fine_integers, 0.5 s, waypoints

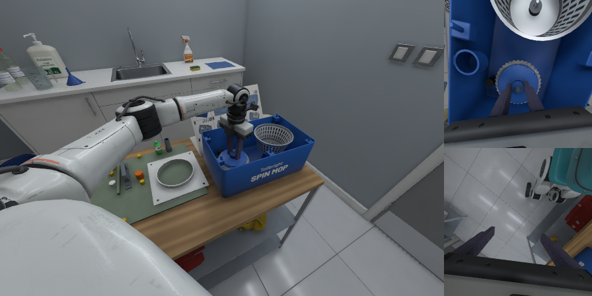R 298 -302 322, 0 0 -100, 0 100 0, 128. L 588 293 108, 1 0 -100, -22 -98 -1, 35. Base. Head 34 40. Camera 136 46 570, 63 43 -64, 56 -83 0
29754,-30193,32215,3,31377,-5,12800,58830,29286,10821,-31179,3451,-145,3465,0,0,0,5990,7011

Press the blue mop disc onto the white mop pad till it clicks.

30086,-30073,32163,2,31422,-30,12800,58715,29306,9294,-31203,3466,-21,2400,18,-9,-4,5984,7013
